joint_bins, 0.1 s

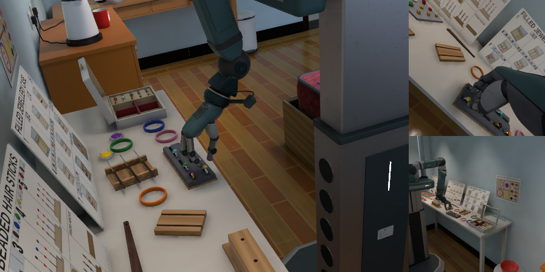R joints -94 74 120 -51 0, 13 398 58, 0 0 -100, -7 100 0, 16, tips 15 31 124, 24 62 126, 6 62 125. Torso joints 881. Base. Camera -891 607 615, 86 -21 -47, -30 -94 -14

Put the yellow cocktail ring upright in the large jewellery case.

128 131 125 128 128 42 128 128 128 128 128 128 128 128 128 128 128 128 128
